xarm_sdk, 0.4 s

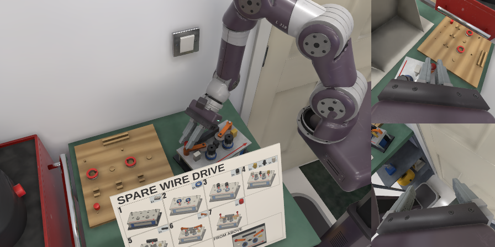R 271 -234 188, 32 59 -74, 82 -56 -9, 94. L 219 506 125, -33 67 -67, 90 43 -1, 16. Base. Camera -293 706 884, 59 -23 -77, -36 -93 0
right.set_servo_cartesian([271.0, -234.3, 188.2, -173.1, -41.6, 51.0])
right.set_gripper_position(850)
left.set_servo_cartesian([219.0, 505.8, 124.9, -179.2, -48.0, 115.1])
left.set_gripper_position(143)
base.move(0.0, 0.0, 0.0)

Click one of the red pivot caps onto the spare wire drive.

right.set_servo_cartesian([271.0, -234.3, 188.2, -173.1, -41.6, 51.1])
left.set_servo_cartesian([218.8, 505.8, 118.5, -179.2, -48.0, 115.1])
left.set_gripper_position(0)
base.move(-0.1, 0.0, 0.0)
